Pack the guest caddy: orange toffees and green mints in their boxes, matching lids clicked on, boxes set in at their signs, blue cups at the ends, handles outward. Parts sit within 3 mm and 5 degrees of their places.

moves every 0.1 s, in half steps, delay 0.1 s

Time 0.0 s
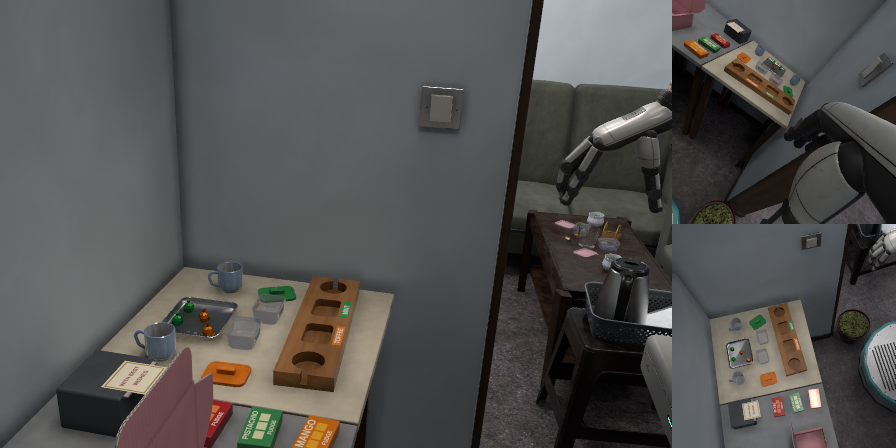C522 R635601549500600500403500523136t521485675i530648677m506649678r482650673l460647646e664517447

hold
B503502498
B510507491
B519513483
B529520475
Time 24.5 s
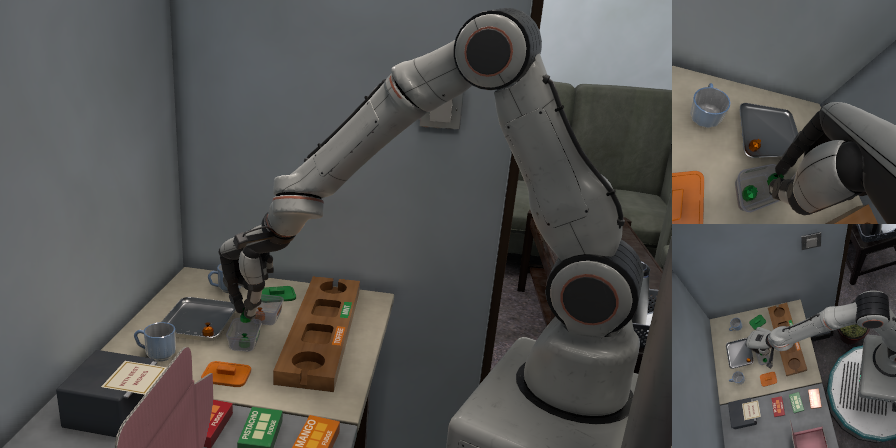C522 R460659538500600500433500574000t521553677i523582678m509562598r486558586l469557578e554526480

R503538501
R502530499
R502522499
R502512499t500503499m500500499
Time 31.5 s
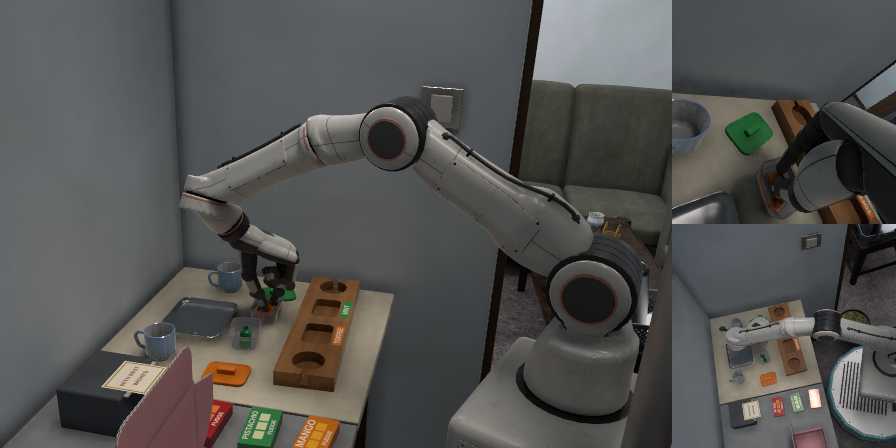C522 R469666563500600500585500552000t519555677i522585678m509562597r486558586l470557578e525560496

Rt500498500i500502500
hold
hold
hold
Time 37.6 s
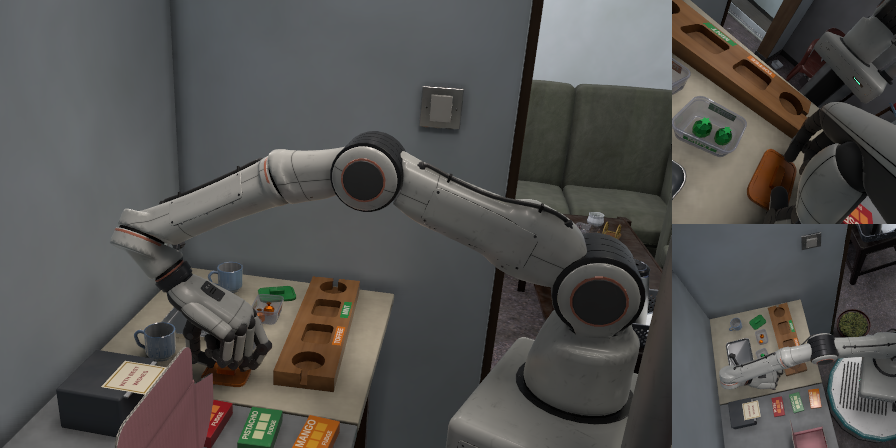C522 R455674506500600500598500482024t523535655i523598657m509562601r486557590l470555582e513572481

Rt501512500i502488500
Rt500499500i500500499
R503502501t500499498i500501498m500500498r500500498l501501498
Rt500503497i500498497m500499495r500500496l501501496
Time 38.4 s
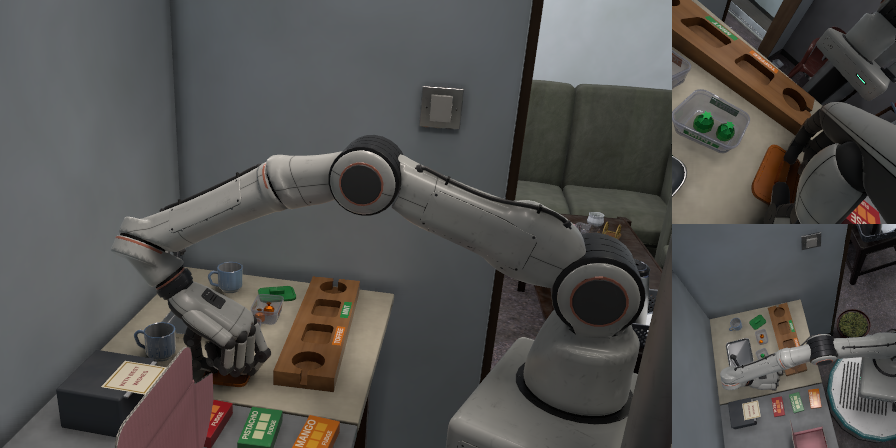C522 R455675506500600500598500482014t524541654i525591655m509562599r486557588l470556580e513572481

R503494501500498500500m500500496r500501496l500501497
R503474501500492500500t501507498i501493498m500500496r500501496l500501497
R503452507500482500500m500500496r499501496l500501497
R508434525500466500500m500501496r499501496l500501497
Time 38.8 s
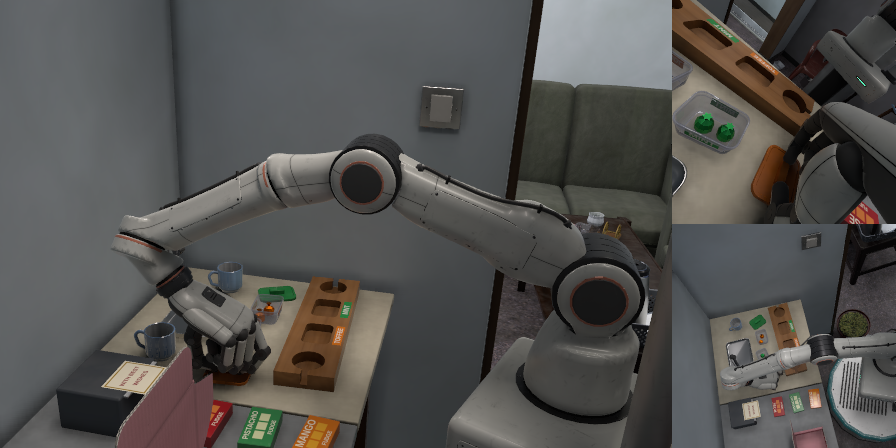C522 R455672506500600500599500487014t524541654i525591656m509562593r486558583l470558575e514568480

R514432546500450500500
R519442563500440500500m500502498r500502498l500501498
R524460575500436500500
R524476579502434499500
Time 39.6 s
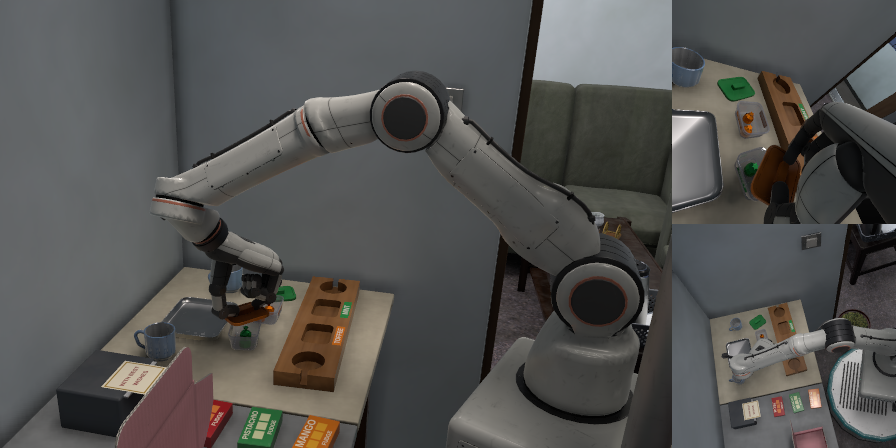C522 R463656537500600499568501574015t524541654i525591656m509564589r486560580l469559572e530544480

R526500585503434501500
R527502586503438501500
R526506585503444501500
R522510569502458504500
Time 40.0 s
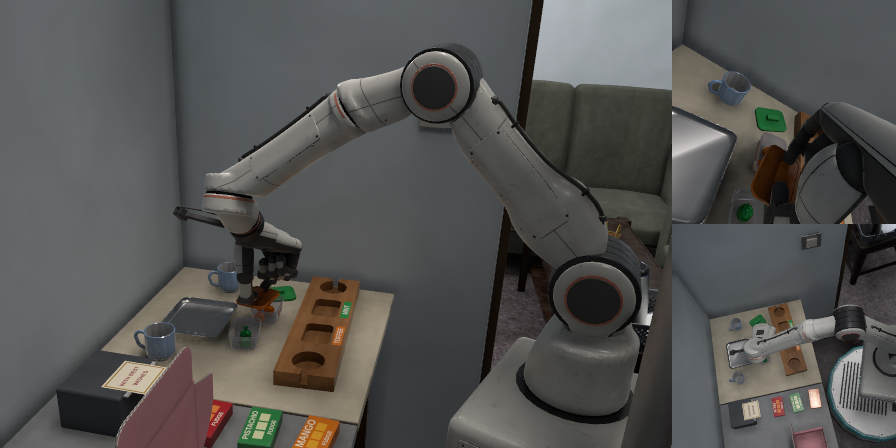C522 R468657553501600499531501595015t524541654i525591656m509564589r486560580l469559572e540536485

R514512544502476504500
R508508520503488501500
hold
R503498501
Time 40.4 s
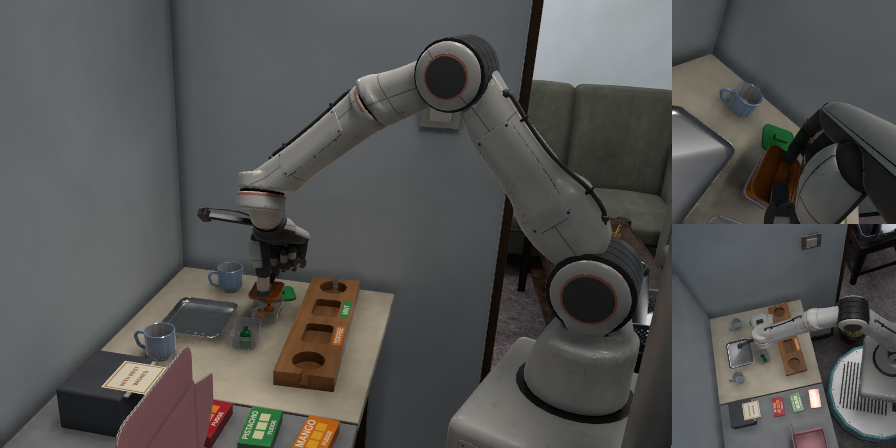C522 R470659561501600499515501599015t524541654i525591656m509564589r486560580l469559572e543535487

hold
R503504501
R504520500504500505500
R505534502507500506500
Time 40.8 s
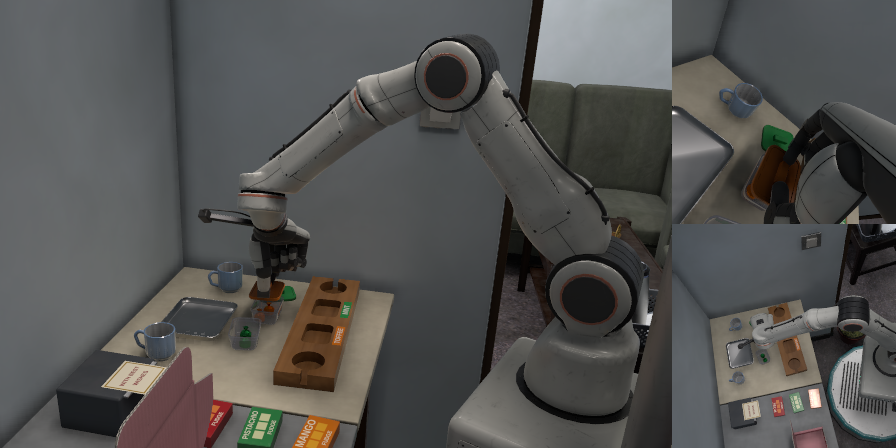C522 R470660561500600500515500599015t524541654i525591656m509564589r486560580l469559572e542535487

R504534500
R504526498
R502520499
R503516501
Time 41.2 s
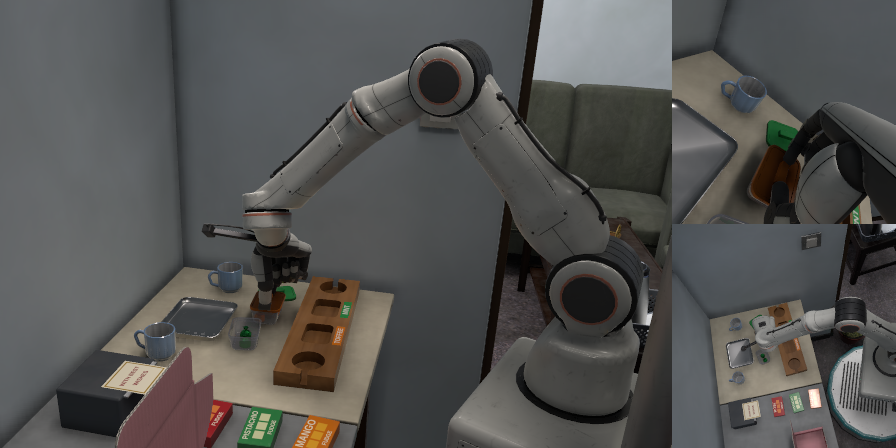C522 R471667561498600503515498599015t524541654i525591656m509564589r486560580l469559572e540538488

R503518501
R504524498
hold
R506522498
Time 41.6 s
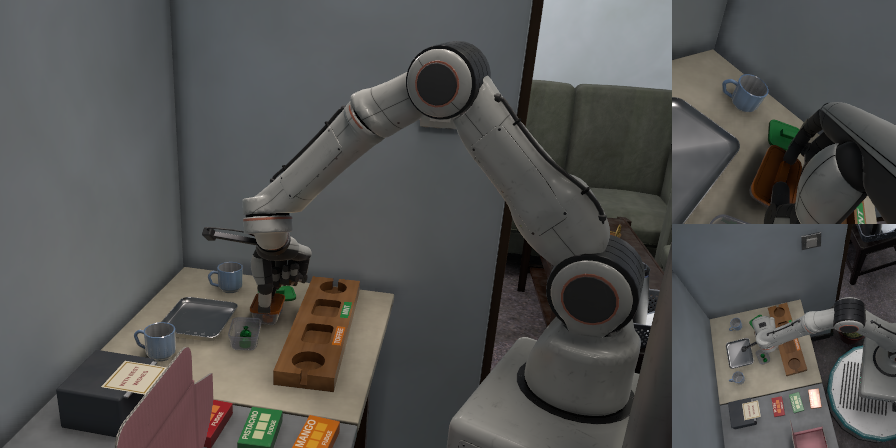C522 R470668562497600503515497599015t524540653i525590654m509564589r486560580l469559572e540538489

hold
hold
R504508498t501505500i501496500
R504498498t500502500i500499500
R504496498t500499500i500501500
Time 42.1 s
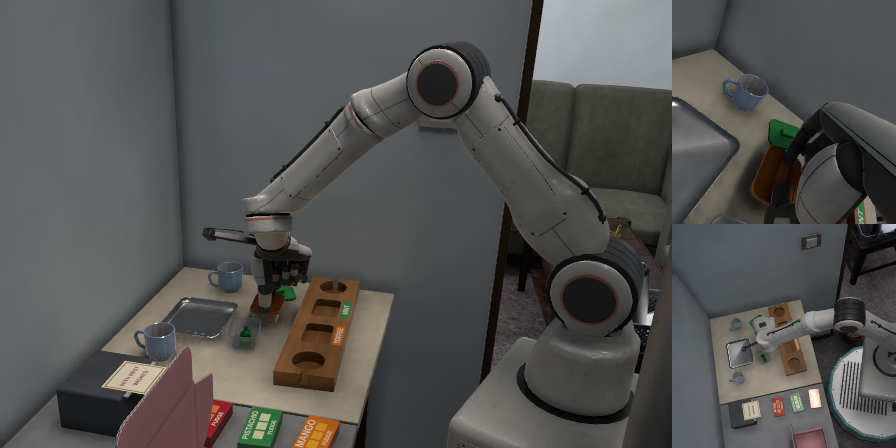C522 R470667562498600503515498599016t524540653i525591655m509564589r486560580l469559572e540538488

Rt500498499
Rt500498499i500501499
Rt500497500i500502499
Rt499497501i499503500
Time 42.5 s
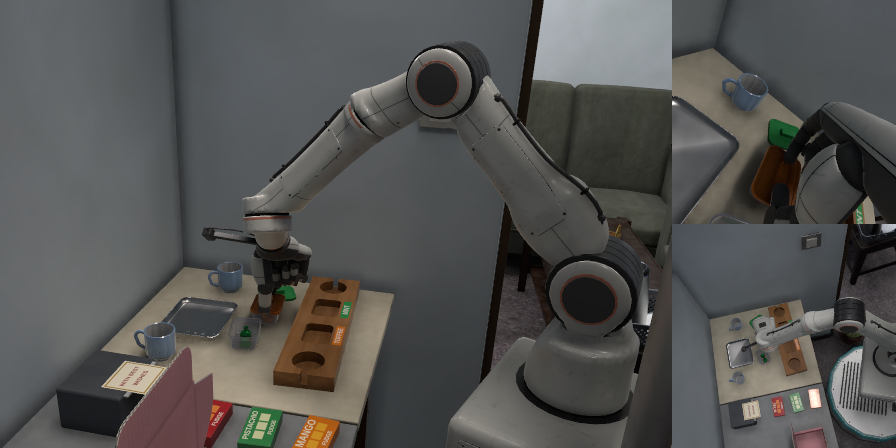C522 R471667561498600503515498599019t524538653i525593654m509564589r486560580l469559572e540538488

Rm500499502r500499502l500499502
R503496501500502500500t500499501i499503502m500499508r500496504
R502482504500508500500r500497504l500499502
R502470510500516500500t500499500i499503501m500499508r500497504l500499502
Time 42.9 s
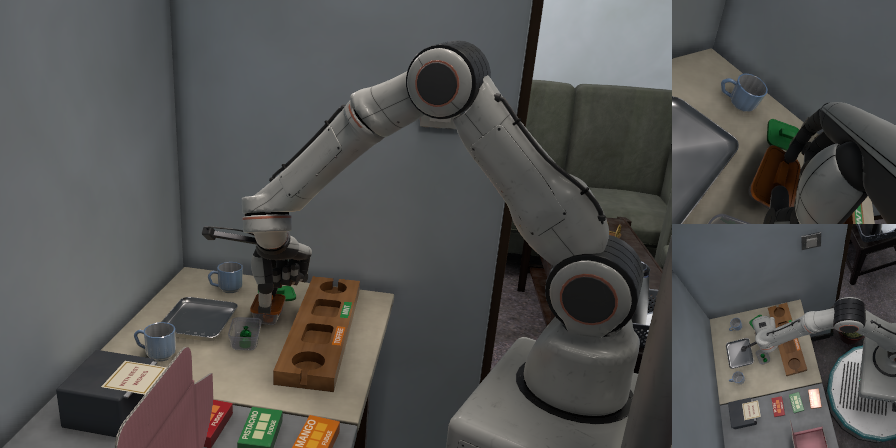C522 R471666562498600503517498598023t523535654i524596656m509563596r486557583l469558574e540538488

R504472531500534500500t500498500i500503500m500499507r500501506l502496505
R505486550499554498500m500500506r500501506l502497505
R506496556499564498500m499500504r500500504l501499507
R505500554499568498500m499500502r500500503
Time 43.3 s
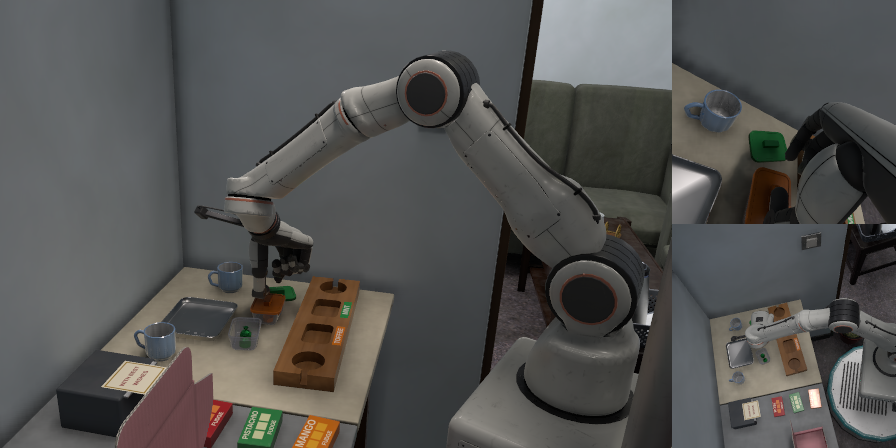C522 R471662571499600503551498586026t523534654i524599656m509562604r486557590l470555581e535545493

R506500552497566499500m500500502r500500503l500501504
R506502547497562499500
R506506541497556499500r500500502
R505514535499546498500
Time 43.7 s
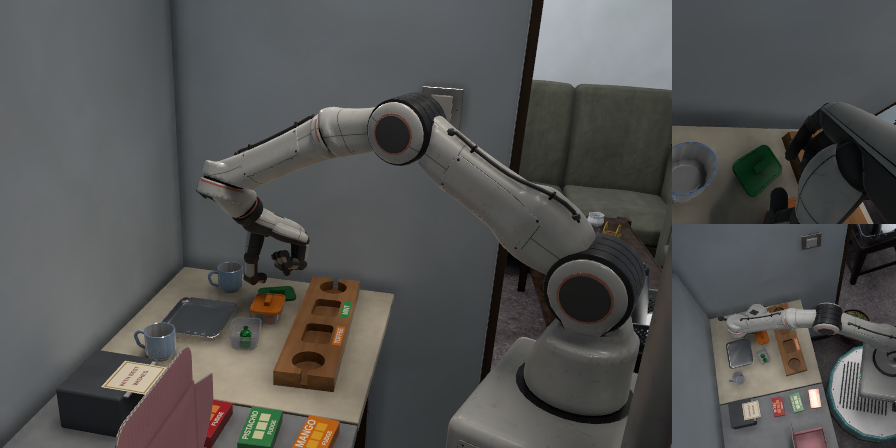C522 R472662581500600501585499553026t524533654i524599656m509562605r486557593l470556584e527564504

R507516532500542500500
R505522524500538500500
R504532516500534500500
R502530506500524500500
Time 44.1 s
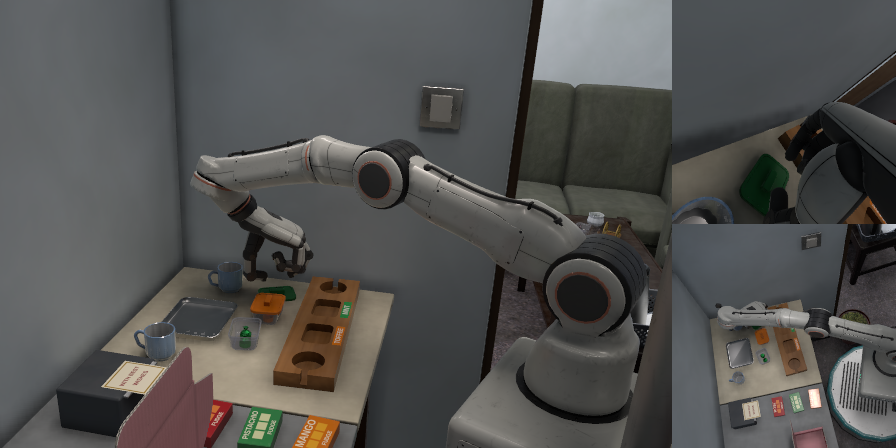C522 R473667586501600500597499526026t524533654i524599656m509562606r486557594l470556585e523586511

hold
hold
R504498498
hold
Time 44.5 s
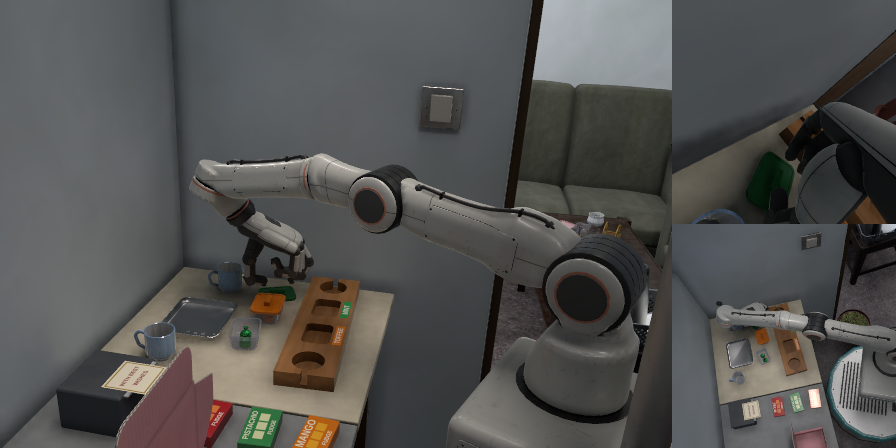C522 R473669586500600500598499521026t524533654i524599656m509562606r486557594l470556585e523591512

R504502498
R505512496
R505524496t501505501i500497501
R505522496t501510501i501492501
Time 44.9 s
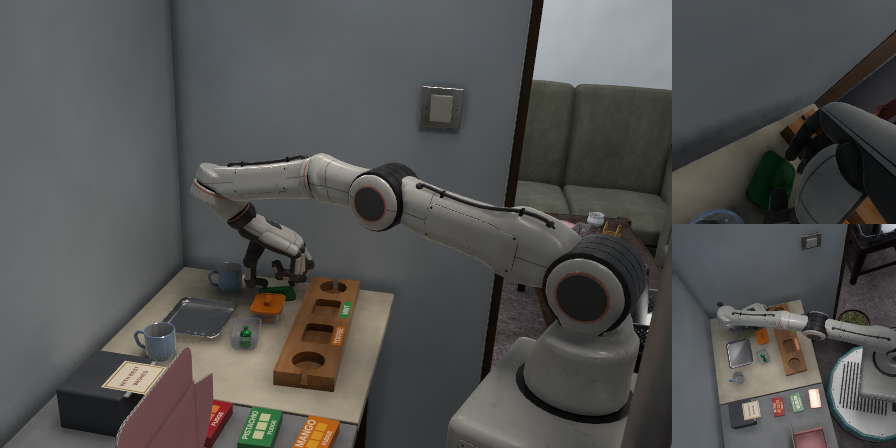C522 R473672586501600500598499522025t524534654i524599656m509562606r486557594l470556585e523591512

R504514498t501513500i501488500
R502504499i501489500
Rt499495499i500499499
Rt500498498i501497497m500500498r500501498l500500499
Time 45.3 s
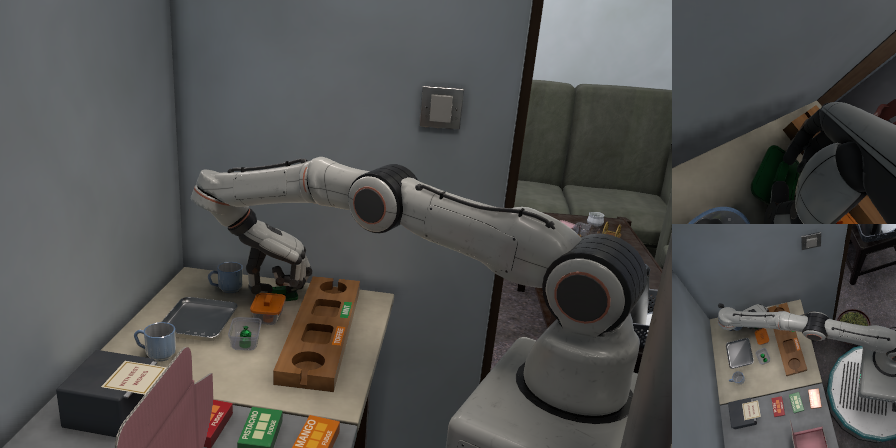C522 R474674586501600500598499522016t524540655i524592657m509562605r486557593l470556585e523591512

Rt500502497i501495496m500499495r500500496l501500496
Rt501506498i501495498r500500496
Rt501508499i501493499m500500495r500500496l501501496
Rm500500495r499500496l501501496
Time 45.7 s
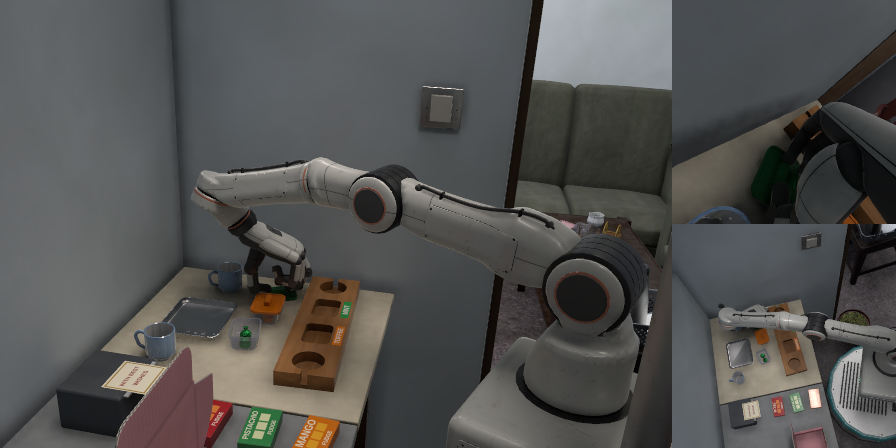C522 R473674586500600500598499522014t524541654i525590656m509561599r486557588l470556580e523592512

Ri501493498r499500496
R502496499t501507498m500500496r500501496l500501497
R501474497500494500500m500500496r500501496l500501497
R500450496500484500500
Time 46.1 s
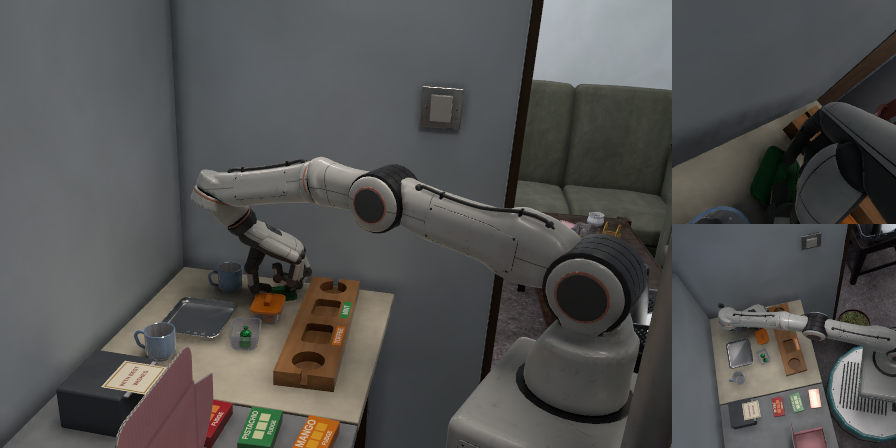C522 R473671586501600500597499525014t524541655i525590656m509561594r486558583l470558576e523589512

R499430487501472502500m500501496r500501497l500501497
R497428477500464500500
R493436462500456500500m500501497r499502498l500501498
R487456443500450500500m500502498
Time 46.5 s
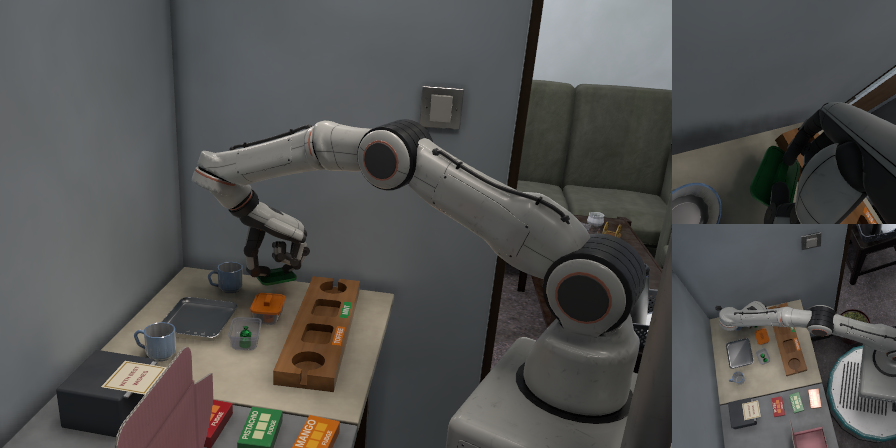C522 R472659581500600500588500548014t524541655i525590656m509562590r486559581l469559573e527565504

R482472425500442500500
R479486411500436500500r500502499
R480496404500434500500
R480498398500430500500
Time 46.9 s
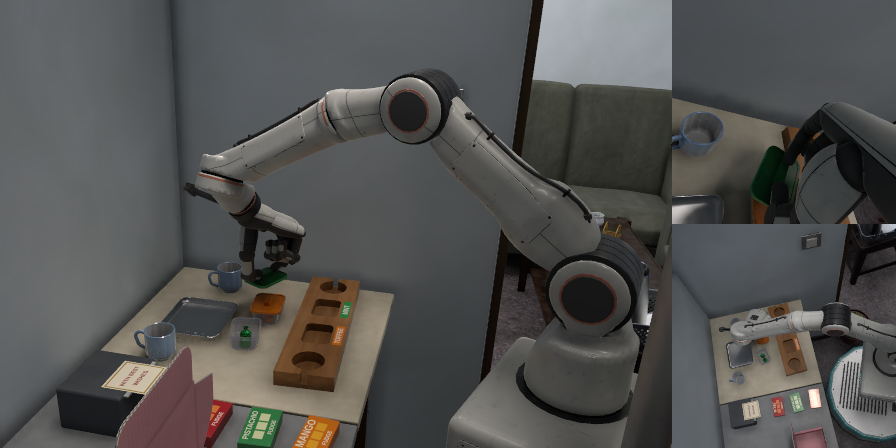C522 R468655563500600501556499583015t524541655i525590656m509564589r486561580l469559573e534544490

R479498401500432500500
R478500399498436501500
R481506406498446501500
R487512432498462501500
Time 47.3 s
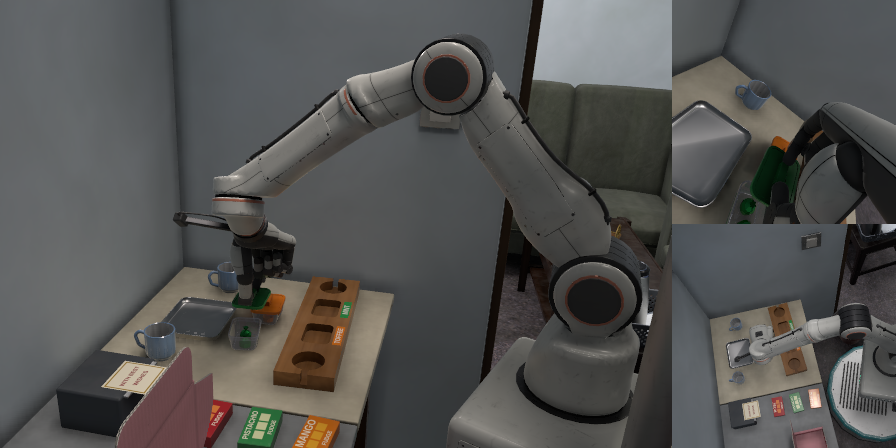C522 R463656541501600501511499599015t524541655i525590656m509564589r486561580l469559573e542533478

R493516462498478501500
R499510487
hold
R503498501
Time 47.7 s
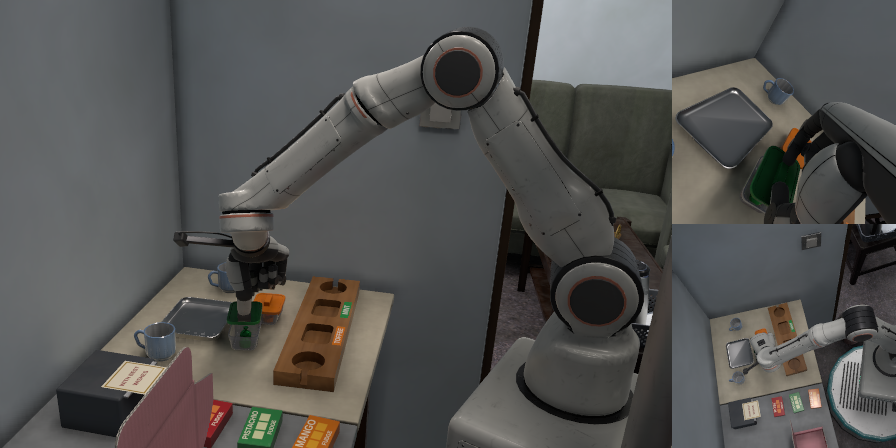C522 R461658536501600501501499600015t524541655i525590656m509564589r486561580l469559573e542532476

hold
R501506502
R500524500500504500500
R502536499499506498500
